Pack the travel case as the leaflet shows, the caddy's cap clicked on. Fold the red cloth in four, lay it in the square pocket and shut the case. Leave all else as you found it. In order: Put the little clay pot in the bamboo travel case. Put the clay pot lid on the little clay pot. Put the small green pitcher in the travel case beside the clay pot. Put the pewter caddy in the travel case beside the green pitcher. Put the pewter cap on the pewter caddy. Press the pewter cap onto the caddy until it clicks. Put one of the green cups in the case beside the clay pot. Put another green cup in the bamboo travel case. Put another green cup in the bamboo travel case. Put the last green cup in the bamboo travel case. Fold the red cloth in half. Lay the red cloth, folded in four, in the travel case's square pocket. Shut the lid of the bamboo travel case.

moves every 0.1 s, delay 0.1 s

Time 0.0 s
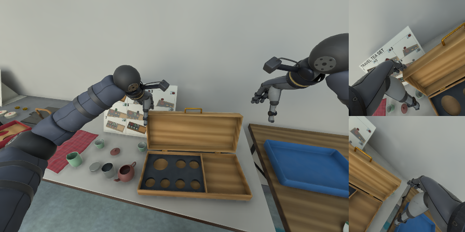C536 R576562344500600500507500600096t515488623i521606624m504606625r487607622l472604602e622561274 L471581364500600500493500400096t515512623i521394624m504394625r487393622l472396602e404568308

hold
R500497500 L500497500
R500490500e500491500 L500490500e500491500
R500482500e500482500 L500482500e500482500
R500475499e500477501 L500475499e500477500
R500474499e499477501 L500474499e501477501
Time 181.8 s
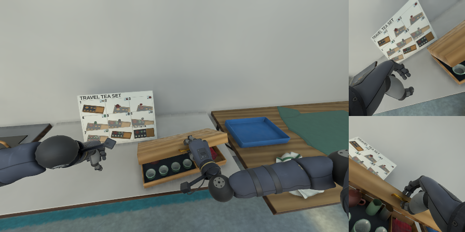C536 R515615344479565573483424563019t515529625i524563625m506563625r490540566l478539559e605574290 L429609323500600500528500404028t515475624i524431625m506432625r490460566l479461560e363560262

R505544477514499504500t500503499e491541488
R504539483512499503500e489534491
R503531489510500503500t500504499e489527494
R501519494506500502500
R500510497503500501500
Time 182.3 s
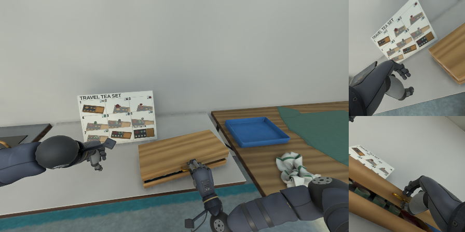C536 R517636334475545586488411543019t515529625i524563625m506563625r490540566l478539559e601594284 L429609323500600500528500404028t515475624i524431625m506432625r490460566l479461560e363560261

R500504498t500504499
R501503498501500500500
R500502499t500504499
R500503499501500500500
R500503500t501504500
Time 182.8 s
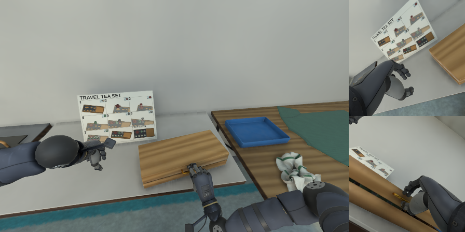C536 R518639333474542587488409540018t515530624i524563625m506563625r490540566l478539559e599597284 L429608323500600500528500404028t515475624i524431625m506432625r490460566l479461560e363560262

R501503499501500500500t501504500
R500502499
R500503499501500501500
R500503500
R500503500501500500500
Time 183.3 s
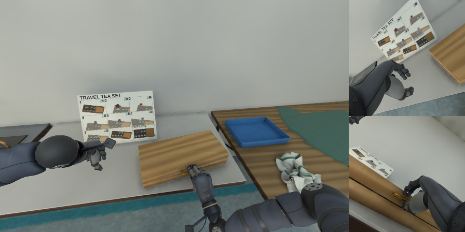C536 R518641333474540588489408538017t515531625i524563625m506563625r490540566l478539559e598598283 L429608323500600500528500404028t515475624i524431625m506432625r490460566l479461560e363560262

R500502500501500500500t501503499
R500503499
R500503499501500500500
R501502498e501505495
R503499492t500498500e507506489
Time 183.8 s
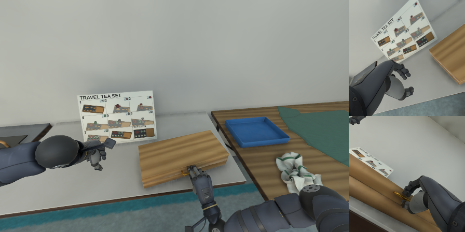C536 R518643332474538589489408537015t516534624i524563625m506563625r490540566l478539559e598600283 L429608323500600500528500404028t515475624i524431625m506432625r490460566l479461560e363560262

R505495486t499497501
R506491481
R506490479 L500500500
R505494485
hold
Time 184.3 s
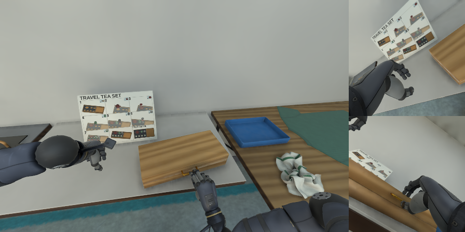C536 R520640325474538589489408537017t515531625i524563625m506563625r490540566l478539559e602601278 L429609323500600500528500404028t515475624i524431625m506432625r490460566l479461560e363560262

R500500500
hold
R500499500t500497500i500502500m500502500 Lt500504500i500497500m500496500
R501495498t500489500i500511500m500511500 Lt500512500i500488500m500488500
R501490496t500481500i500519500m500519500 Lt500515500i500485500m500484500
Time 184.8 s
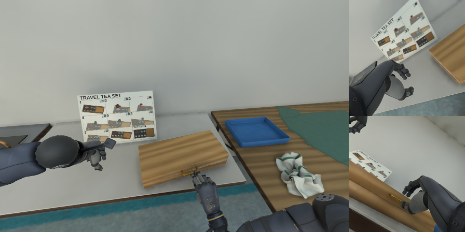C536 R520639323474538589489408537018t515531625i524563625m506564625r490540566l478539559e603601277 L429609323500600500528500404029t515475624i524431625m506431625r490460566l479461560e363560261

R502486494t500481500i500518500m500518500 Lt500512500m500488500
R502483493
R503480492e508491499
R503478491e508490500
R502479491e510494494
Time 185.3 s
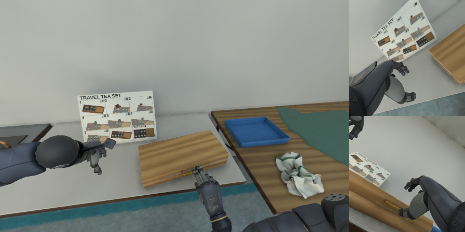C536 R521632320474538589489408537059t515510625i524584626m506584625r490540566l478539559e607597276 L429609323500600500528500404059t515490624i524416625m506416625r490460566l479461560e363560262

R502481493e512498488
R502485494e509499489
R502488495e506498494
R501493497e503498498
hold
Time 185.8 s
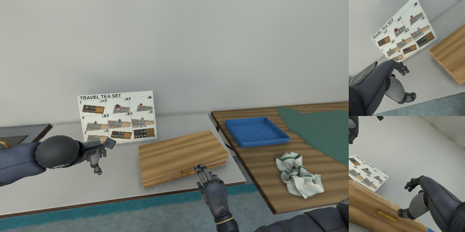C536 R522622317474538589489408537060t515509625i524584625m506584625r490540566l478539559e611595272 L429609323500600500528500404059t515490624i524416625m506416625r490460566l479461560e363560262

hold
hold
hold
hold
hold
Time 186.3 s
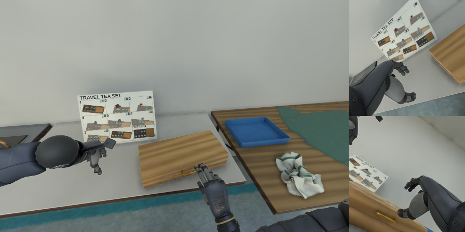C536 R523622316474538589489408536060t515509625i524584625m506584625r490540566l478539559e612595272 L429609323500600500528500404059t515490624i524416625m506416625r490460566l479461560e363560262

hold
hold
hold
hold
hold
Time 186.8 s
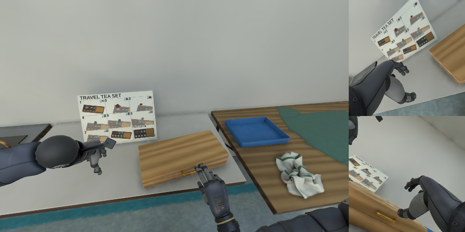C536 R523622316474538589489408536060t515509625i524584625m506584625r490540566l478539559e612595272 L429609323500600500528500404059t515490624i524416625m506416625r490460566l479461560e363560262

done
